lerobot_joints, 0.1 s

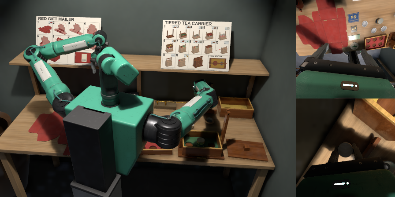R joints 85 17 -115 37 -90 57 -126, 867 -297 816, 32 -18 -93, -47 -88 0, 43. L joints 122 57 -89 121 -60 104 -112, 423 252 1182, 0 0 -100, 0 -100 0, 110. Torso joints 611. Base. Camera -713 -457 1868, 78 30 -55, 36 -93 1
{"right_j1.pos": 85.2, "right_j2.pos": 17.2, "right_j3.pos": -115.0, "right_j4.pos": 37.4, "right_j5.pos": -89.8, "right_j6.pos": 56.6, "right_j7.pos": -125.8, "right_grip.pos": 39, "left_j1.pos": 121.8, "left_j2.pos": 57.4, "left_j3.pos": -89.1, "left_j4.pos": 121.4, "left_j5.pos": -60.4, "left_j6.pos": 103.8, "left_j7.pos": -112.2, "left_grip.pos": 100, "t1.pos": 610.6, "forward.pos": 0.0, "left.pos": 0.0, "turn_left.pos": 0.0}

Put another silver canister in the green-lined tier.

{"right_j1.pos": 90.1, "right_j2.pos": 22.3, "right_j3.pos": -116.6, "right_j4.pos": 48.5, "right_j5.pos": -92.9, "right_j6.pos": 56.5, "right_j7.pos": -119.2, "right_grip.pos": 32, "left_j1.pos": 121.8, "left_j2.pos": 57.4, "left_j3.pos": -89.0, "left_j4.pos": 121.5, "left_j5.pos": -60.3, "left_j6.pos": 103.8, "left_j7.pos": -112.1, "left_grip.pos": 100, "t1.pos": 610.6, "forward.pos": 0.0, "left.pos": 0.0, "turn_left.pos": 0.0}
